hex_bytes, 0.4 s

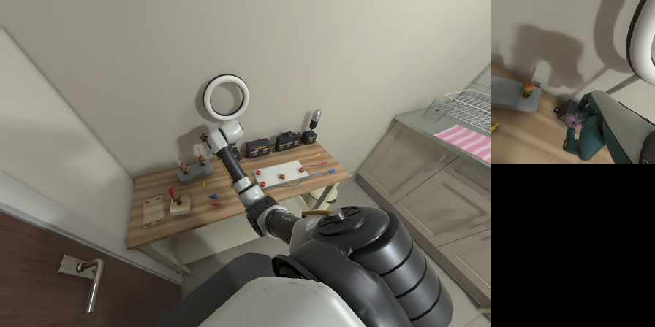R -95 557 579, -3 100 -3, -23 2 97, 12, tips 17 27 107, 18 64 108, 6 45 63, -10 42 56, -22 42 51. Base. Head -36 47. Camera 697, 0 74 67, 100 0 0

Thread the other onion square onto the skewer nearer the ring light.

B7493D6EC7E57EBB02FFF800800800800800800800800800800800800800800800800800800800800
